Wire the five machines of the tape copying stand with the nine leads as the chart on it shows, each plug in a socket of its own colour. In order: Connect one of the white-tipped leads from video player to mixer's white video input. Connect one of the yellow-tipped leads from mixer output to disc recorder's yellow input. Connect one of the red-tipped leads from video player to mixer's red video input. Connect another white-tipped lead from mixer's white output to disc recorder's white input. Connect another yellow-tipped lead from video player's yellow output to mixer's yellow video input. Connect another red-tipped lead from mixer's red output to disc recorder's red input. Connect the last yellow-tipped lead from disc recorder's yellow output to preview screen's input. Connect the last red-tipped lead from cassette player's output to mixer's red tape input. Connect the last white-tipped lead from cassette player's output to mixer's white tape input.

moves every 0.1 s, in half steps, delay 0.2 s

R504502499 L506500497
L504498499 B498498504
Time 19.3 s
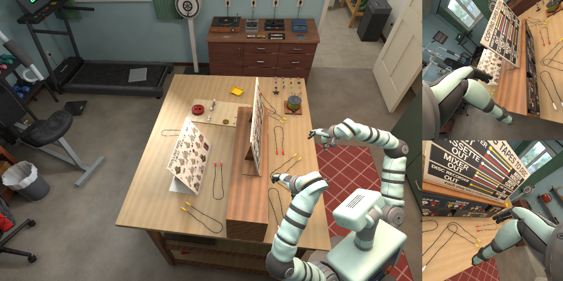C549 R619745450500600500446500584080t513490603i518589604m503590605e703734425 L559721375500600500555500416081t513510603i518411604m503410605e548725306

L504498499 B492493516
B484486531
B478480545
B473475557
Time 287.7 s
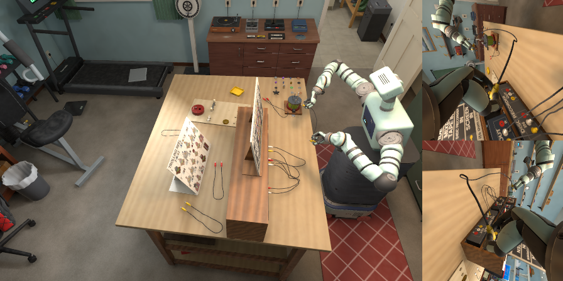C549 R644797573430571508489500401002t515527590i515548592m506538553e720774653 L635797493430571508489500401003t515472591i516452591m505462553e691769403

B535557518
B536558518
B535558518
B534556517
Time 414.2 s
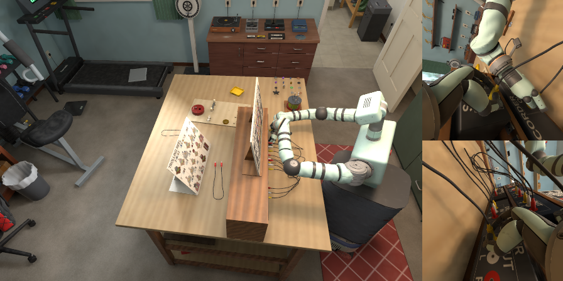C549 R582840529450584479486469406002t516528590i516548592m506538553e680808566 L584811535464593507483500402002t516472590i516452592m506462553e596776438

R496504504t501517491i504484489 L493504499
R497502503t501519489i504482487 L492504500
R496502504t501520488i504480485 L490502498
R494502506 L487504498
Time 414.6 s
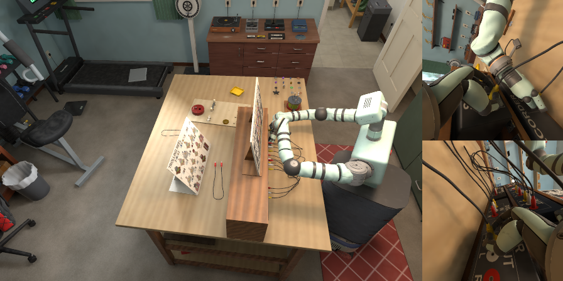C549 R581840529451584479487469406002t516529590i516548592m506538553e679808564 L583811535464593507482500402002t516471590i516452592m506462553e596776438

R494502506 L486504500
R491502506 L484504501
R491502506 L483502500
R496500504 L486502500
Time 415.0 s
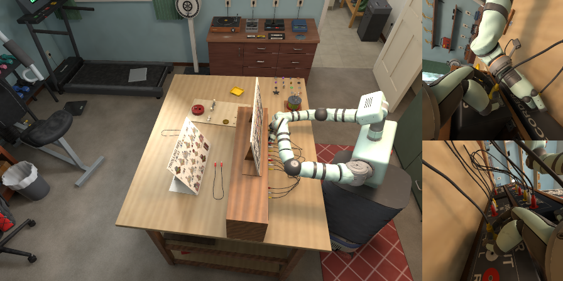C549 R580840529450584479487469406001t517529590i516548592m506538553e677807563 L582811535465593507482500402001t517471590i516452592m506462553e596777438

hold
hold
R503502500 L500504500500500500500
hold
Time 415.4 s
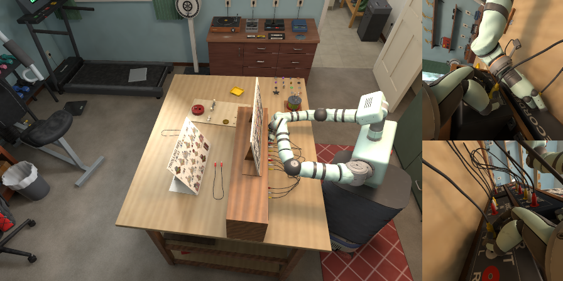C549 R579840529451584479487469406001t517530590i516548592m506538553e676807562 L581811535464593507482500402001t518470590i516452592m506462553e596777438

hold
hold
R501502501500500500500t500515492i503483489 Lt499484491i503517488
R500500503t500506497i501493496 L494502500t499494497i501507496
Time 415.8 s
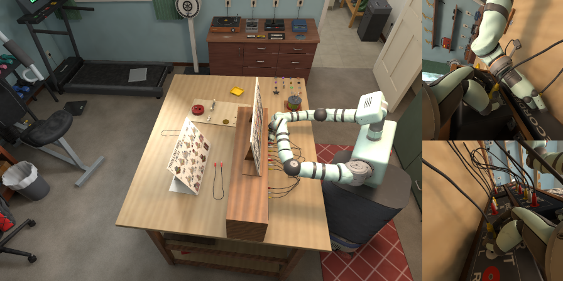C549 R579840529450584479487469406001t517530590i516548592m506538553e677807562 L581811535465593507482501402001t517470590i516452592m506462553e596777438

R499498504t500499500i500500501 L492502500499498501500t500501500i499500500
Rt500499500i500501500 L492502500t500501500i500499500
Rt499498500i500501500 Lt500502500i500498500
Rt500498500i500502499 Lt500502500i500498500
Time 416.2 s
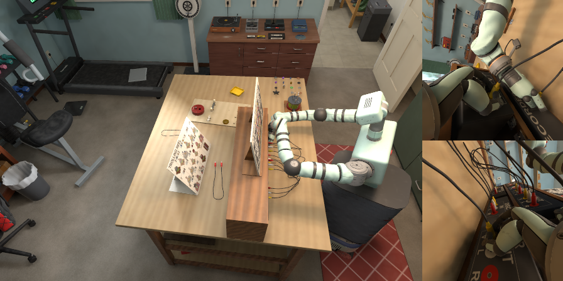C549 R578840530450584479487469406002t517528590i516549593m506538553e676806561 L580811535464593507482500402003t517472590i515451592m506462553e596777438

Rt499495500i499505499m500500501 Lt499505500i499494499m500500501
Rt498495501i499506499m500499505 Lt498505500m500501505
Rt498498501i499504500 L500502500500498500500t498503501
Rm500500509 Li500499500m500501508
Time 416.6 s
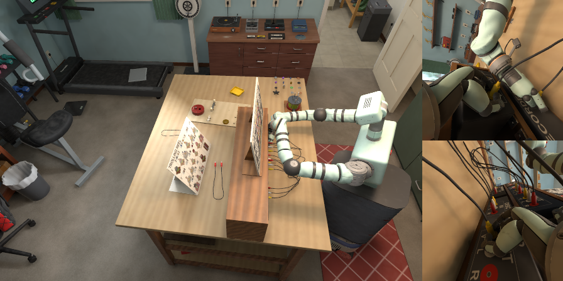C549 R578840530450584479487469406008t517525590i515553592m505537553e676806562 L580811535464593507482500402008t517475590i515446592m506462553e596777438

Rm500501508 Lt499499500m500500507
R507500499m500501508 L503502500m500499508
R509500497i500499500m500502506 L504502499m500499506
R513498499 L508500500t499500500m499498505
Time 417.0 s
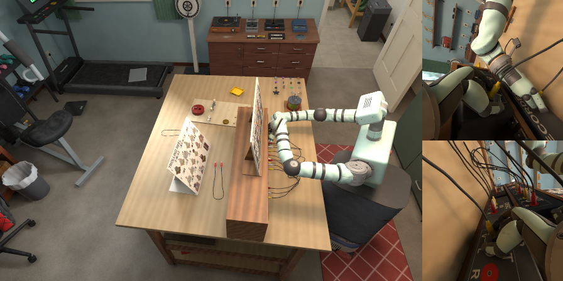C549 R578840530450584479487469406010t515524591i514556592m505536562e676806562 L580811535464593507483501402010t515477591i515444591m505464561e596777438

R517494500m500501503 L513496499m499498504
R521488502m500501499 L518488499m500499503
R525480506m500499496 L524482496m500500499
R532474507 L531476492
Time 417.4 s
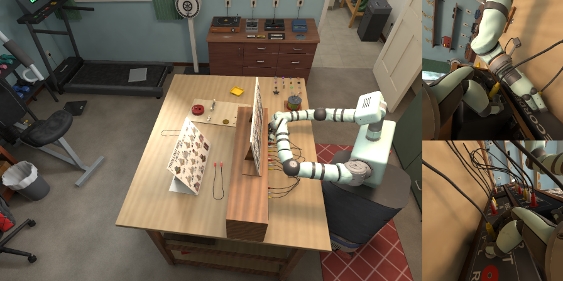C549 R580840530451584479487469406010t515524591i515555592m505537567e678807564 L581810535464593507483500401011t514476590i515444591m505463567e596776438

R538472513m500500498 L534470486
R545468520m500500499 L537470478499502501500m500500498
R549462525 L540472466500504503500
R549452527 L539476454501508507500m500500498
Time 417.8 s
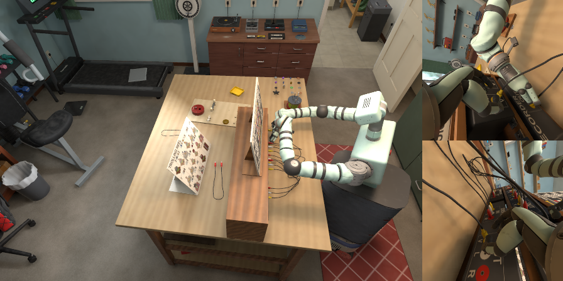C549 R586834532450584480487470406009t515524591i515555592m505537563e683807570 L587804532464593507483500401010t514476590i515444591m505463566e596773436

R548442529 L533484445501512513500m500500498
R548434532501502501500e512462527 L526490438503518517500m500501498
R548432532503506503500 L519494434505522520500
R555440533507512504500 L515496432507522521500
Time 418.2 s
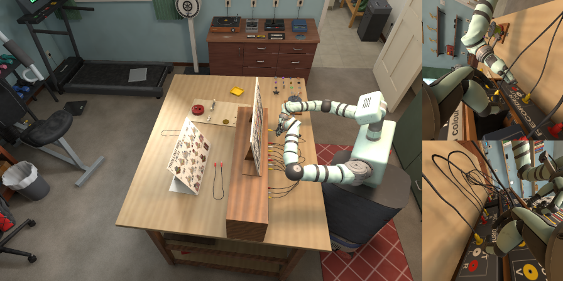C549 R596822538450584480486470406009t515524591i515555592m505537562e692804580 L593799522457590511476501403010t514476590i515444591m505463563e595769426

R563450533511516506500 L513498431505524523500
R570462535514520509500 L515498432507524521500
R577470536517524511500 L513498434508522520500
R579474535518526510500 L512500444507518518500
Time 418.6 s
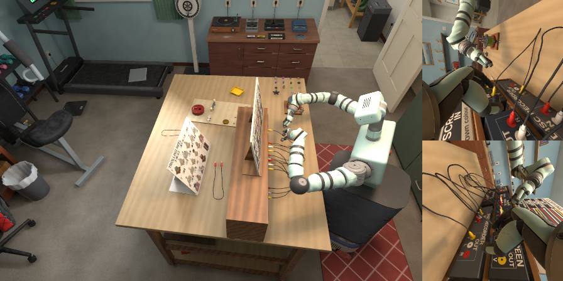C549 R608810546445583492477476406009t515524591i515555592m505537562e705796590 L595798507446580525459501409010t514476590i515444591m505464562e597770408

R577472536520526509500 L512500458506516514500
R577474539520524506500 L507502476504510507500
R576476538520524506500 L504502490500504503500
R569478533518522507500 L506502497499502501500
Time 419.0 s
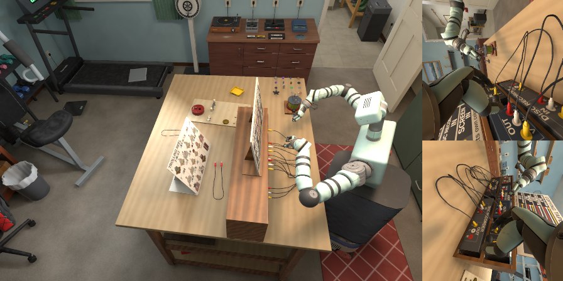C549 R625803554440578516460488409009t515524591i515555592m505537562e725787597 L597797495441571537447500415010t514476590i515444591m505464562e604769390

R561482530516518504500 L507502501
R546486522511514503500
R531492514507508501500
R517498511503504500500
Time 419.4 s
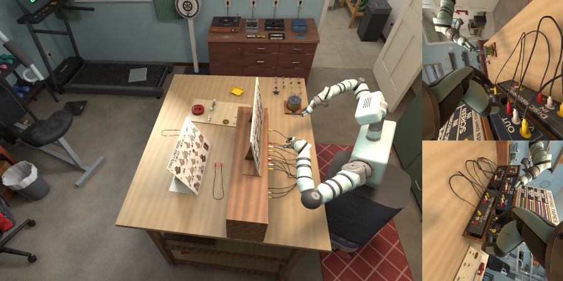C549 R638798560440572535447498415009t515524591i515555592m505537562e743776598 L597797495441571538446500416010t514476590i515444591m505464562e605769388

hold
R506502503
R506502503500500500500
hold
B496501500
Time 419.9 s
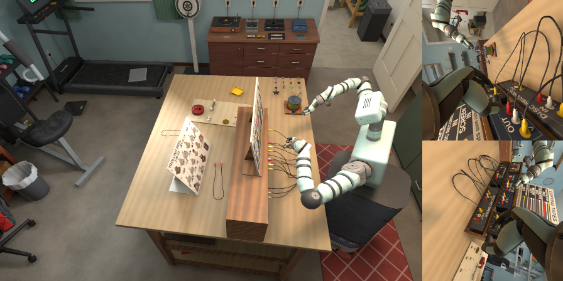C549 R641797562441571539445500417009t515524591i515555592m505537562e747773597 L597797495441571538446500416010t514476590i515444591m505464562e605769388

B488504500
B480508500
B471512500
B463515500
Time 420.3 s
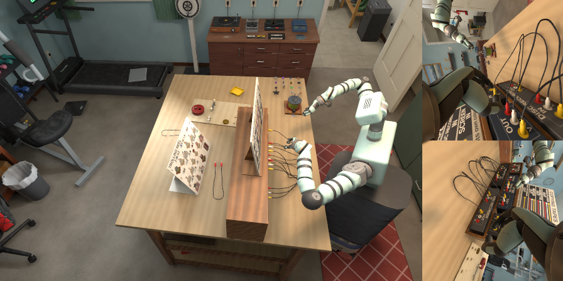C549 R642798560442572538445500417009t515524591i515555592m505537562e749773595 L599798493441571538446500416010t514476590i515444591m505464562e607769386

R507498499 L507500499 B456517500
B451519500
B446521500
B442523500
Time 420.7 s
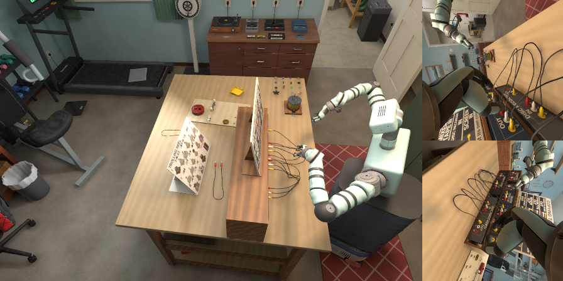C549 R654797543441571539445500417009t515524591i515555592m505537562e758772581 L610797476441571538446500416010t514476590i515444591m505464562e617768371

B437523501
B435523501
B437525500
B439525499
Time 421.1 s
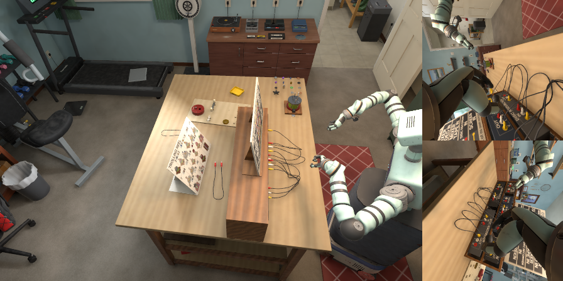C549 R672796521441571538445499417009t515524591i515555592m505537562e772774559 L629796454440570538446499416010t514476590i515444591m505464562e633769349

B442524499
B446522500
B451520500
B456518500
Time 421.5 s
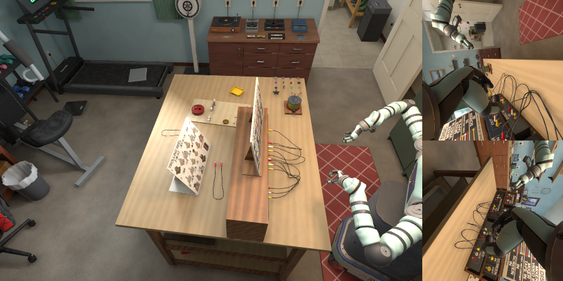C549 R687797497441571539445500417009t515524591i515555592m505537562e787775536 L643797430441571538446500416010t514476590i515444591m505464562e649770325

L499504501 B463515500
B471511500
B479508500
B487505500
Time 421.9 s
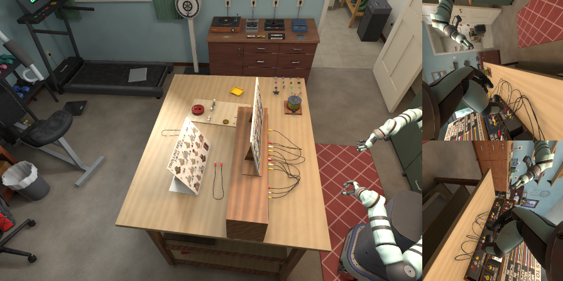C549 R699797481441571539445500417009t515524591i515555592m505537562e799775518 L655797413441571538446500416010t514476590i515444591m505464562e662770307

hold
B500502499
B500506497
B500509495
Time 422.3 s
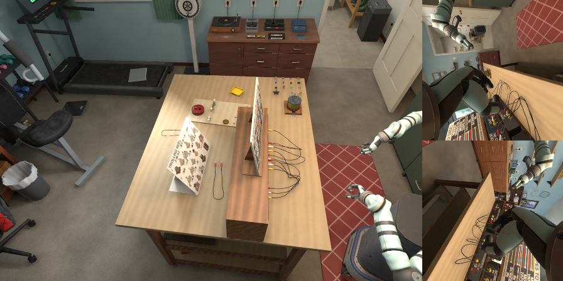C549 R702797477441571539445500417009t515524591i515555592m505537562e803775513 L658797410441571538446500416010t514476590i515444591m505464562e666770302

B499512493
B498516492
B498520490
B499523488
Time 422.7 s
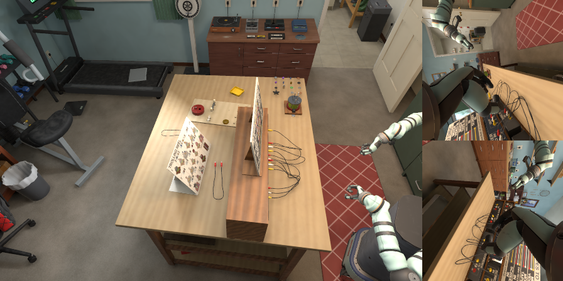C549 R701797475442571540443500418009t515524591i515555592m505537562e804775509 L656797408441571539444500417010t514476590i515444591m505464562e663770300

B498526486
B498529484
B498533483
L501500496 B497536482
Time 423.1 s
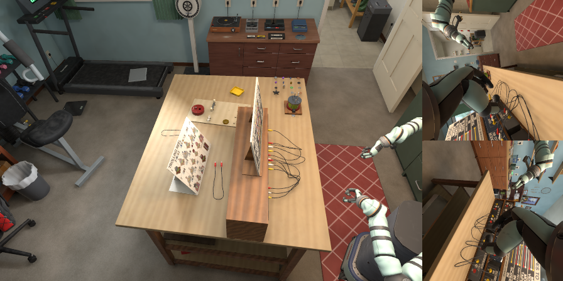C549 R700797469444571542440500420009t515524591i515555592m505537562e804775499 L652797404443571541441500419010t514476590i515444591m505464562e655770296

B496539480
B497542478
B497545476
B496547475
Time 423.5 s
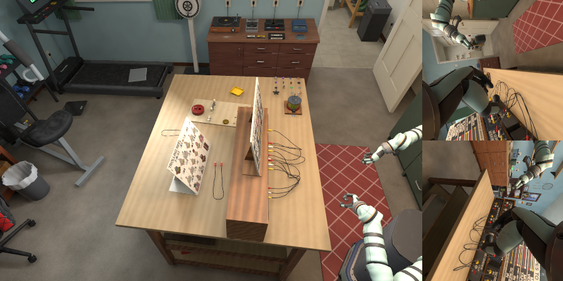C549 R698797459446571545435500424009t515524591i515555592m505537562e803775484 L646797397445571545436500423010t514476590i515444591m505464562e643770289

B496550474
B496553472
B496555471
B496557470
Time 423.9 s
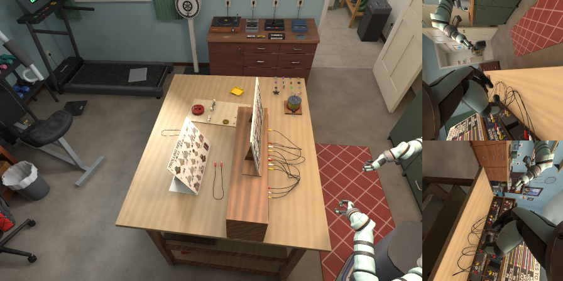C549 R694797446450571549430500429009t515524591i515555592m505537562e801775464 L638797389449571549430500428010t514476590i515444591m505464562e627770282

B496559469
B496561468
B496564467
B496566465
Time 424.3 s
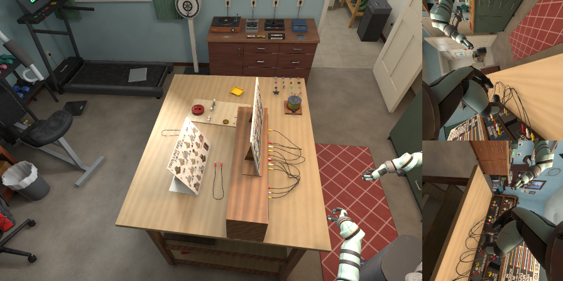C549 R688797432455571554423500436009t515524591i515555592m505537562e796775440 L626797380454571554424500435010t514476590i515444591m505464562e606770275

B496567465
B495568464
B496569463
B496570463
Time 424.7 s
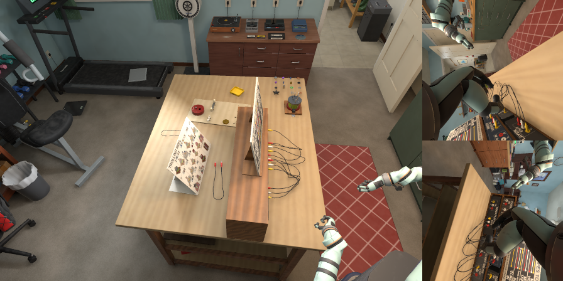C549 R676798417462572558417500445009t515524591i515555592m505537562e789774413 L609799372461571558418501443010t514476590i515444591m505464562e581769269

B495571463
B495573462
B496574461
L500504500 B496574461
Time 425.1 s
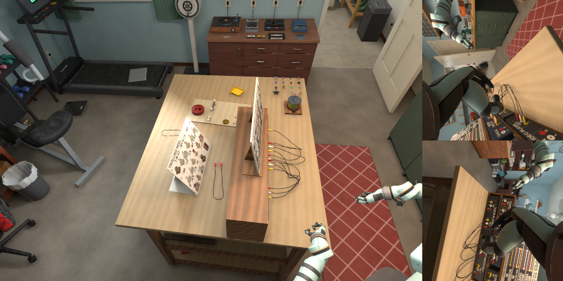C549 R669797401468571563411500455009t515524591i515555592m505537562e780772382 L598797364467571563411500454010t514476590i515444591m505464562e555769267

B496574461
B495574462
B495574462
B495574461
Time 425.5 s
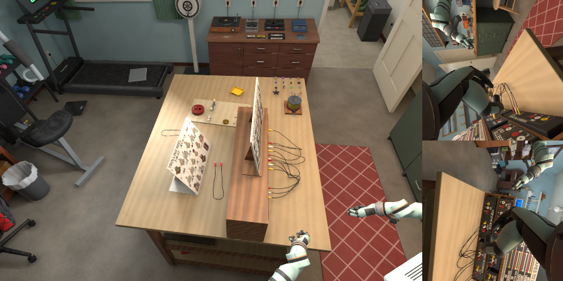C549 R653796384476570567406501466009t515524591i515555592m505537562e764773355 L578797356475570567406501465010t514476590i515444591m505464562e526769269

R513510510 L513506510 B496574460
B496573461
R502494487 B495572462
B494572462
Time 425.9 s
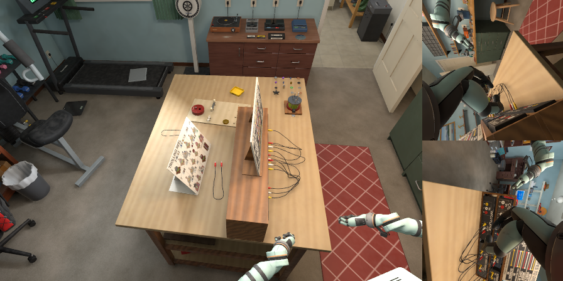C549 R641799376484572568402499478009t515524591i515555592m505537562e744773328 L563798357483571568403499476010t514476590i515444591m505464562e498770275

B494572463
R501498496 B495570464
L500502508 B496568464
B496567465
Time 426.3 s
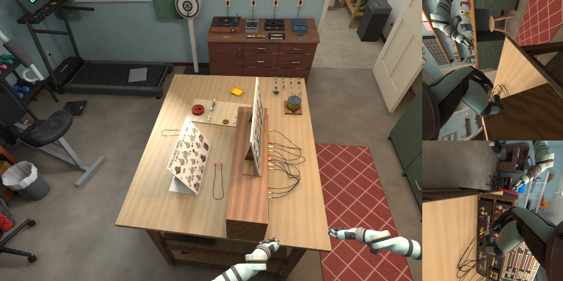C549 R626797360492571570401500489009t515524591i515555592m505537562e722772306 L546797351491570571401500488010t514476590i515444591m505464562e471769278

R487504513 L489506514 B496566466
B497565466
B496562467
R506496494 B496560468
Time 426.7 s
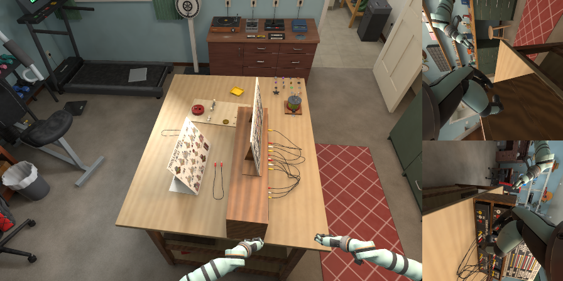C549 R609798355500571570400500500009t515524591i515555592m505537562e697775291 L528798355499571570400500499010t514476590i515444591m505464562e446769286

B496558470
B496555471
B496553472
B496551473
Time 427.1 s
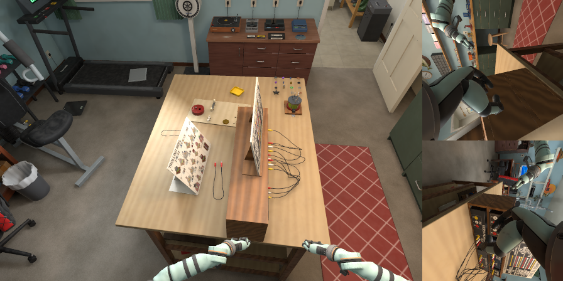C549 R594798348507571570400500510009t515524591i515555592m505537562e676774277 L514798356506571570400500509010t514476590i515444591m505464562e425769297

B497548475
B497545476
L501498499 B497542478
B497539479
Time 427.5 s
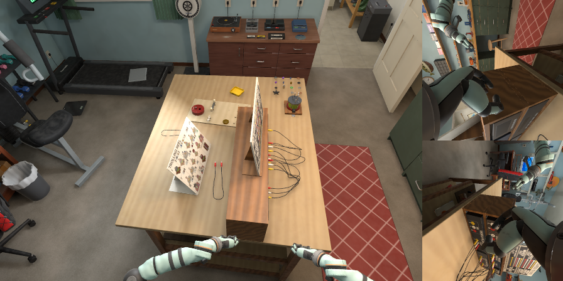C549 R581798344513571569402500518009t515524591i515555592m505537562e657774266 L502798358512571570401500517010t514476590i515444591m505464562e409769308

B497537481
B497534483
B497530484
B498527485
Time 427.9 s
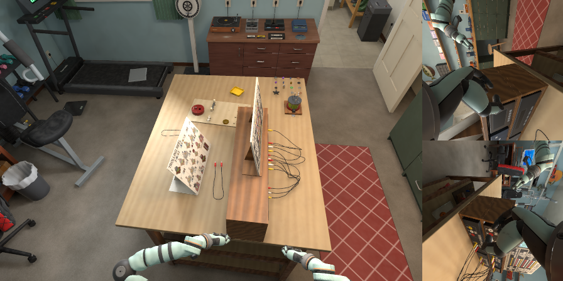C549 R572798342517571568403500524009t515524591i515555592m505537562e641774259 L493798361516571569403500523010t514476590i515444591m505464562e396769317

B498524487
B498520490
B499517491
B499513493
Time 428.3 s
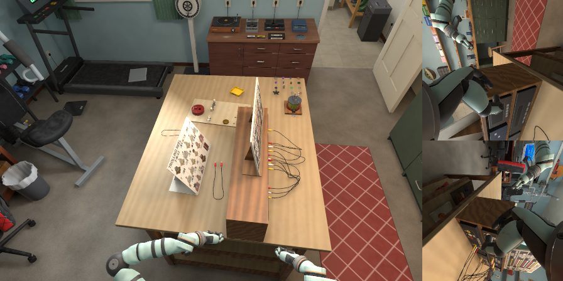C549 R565798341520571567404500528009t515524591i515555592m505537562e630774255 L488798364519571568404500527010t514476590i515444591m505464562e388769323

B499510495
B499507497
hold
hold
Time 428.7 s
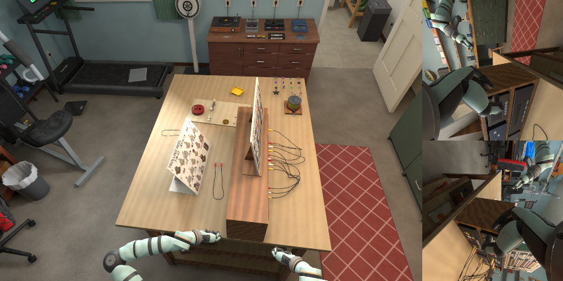C549 R561798341521571567405500530009t515524591i515555592m505537562e624774253 L485798365520571567404500529010t514476590i515444591m505464562e384769327

hold
hold
hold
hold
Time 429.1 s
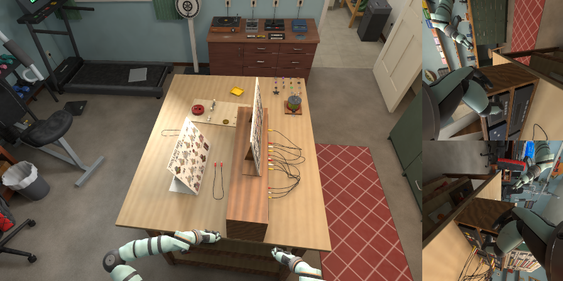C549 R562798341521571567405500530009t515524591i515555592m505537562e623774253 L485798365520571568404500529010t514476590i515444591m505464562e383769327

B501501500
B508508498
B518520496
B527530494
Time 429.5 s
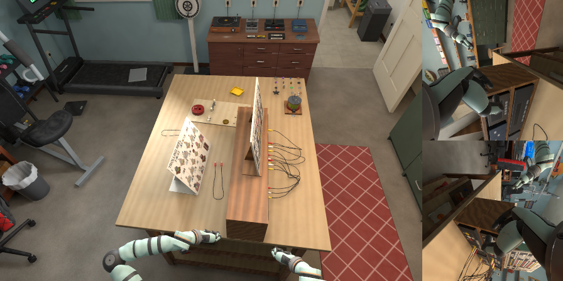C549 R561798341521571567405500530009t515524591i515555592m505537562e623774253 L485797365520571568404500529010t514476590i515444591m505464562e383769327

B533536493
B535538493
B532535493
B527529494
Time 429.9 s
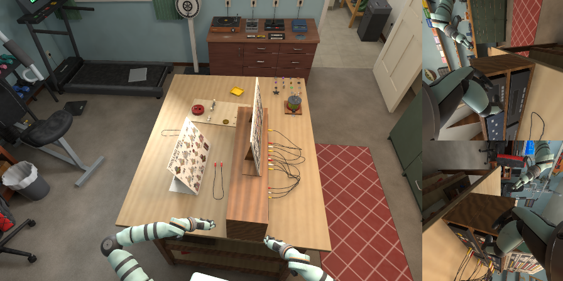C549 R553798357522571566405500532009t515524591i515555592m505537562e615775266 L477798382522571567405500531010t514476590i515444591m505464562e376769343

B518519496
hold
hold
Ri499502501
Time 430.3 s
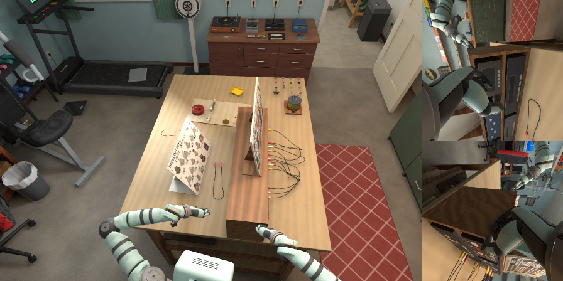C549 R548798368523571566406500533008t515524591i515554591m505536562e608774276 L472798395523571567405500532010t514476590i515444591m505464562e370769360

Ri500501500
hold
hold
hold
